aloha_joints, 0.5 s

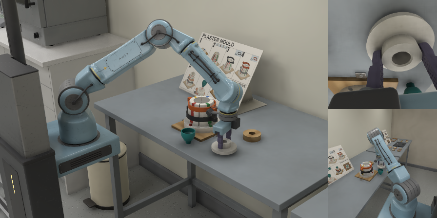R joints 30 53 -31 87 17 58 -12, 450 -435 886, 0 0 -100, -97 -26 0, 49. Torso joints 534. Base. Camera -694 -1514 1714, 56 72 -41, 78 -63 -4
[0.517, 0.922, -0.541, 1.519, 0.301, 1.007, -0.216, 0.68, 0.534, 0.000, 0.000, 0.000]

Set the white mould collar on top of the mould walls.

[0.466, 0.812, -0.585, 1.517, 0.198, 1.133, -0.193, 0.55, 0.534, 0.000, 0.000, 0.000]
